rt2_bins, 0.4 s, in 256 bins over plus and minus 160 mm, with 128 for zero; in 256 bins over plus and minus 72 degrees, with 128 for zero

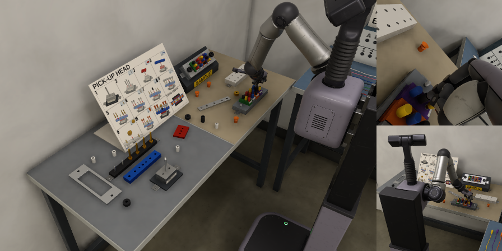R 398 -311 916, 3 -14 -99, -9 -99 14, 0, tips 18 37 68, 15 40 104, 5 37 62, -8 34 56. Base. Camera -48 1015 1833, 40 -64 -65, -85 -53 0

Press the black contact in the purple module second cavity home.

0 127 128 144 128 128 128 255 128 128 128 128 128 128 128 128 128 128 128 128 128 128 128
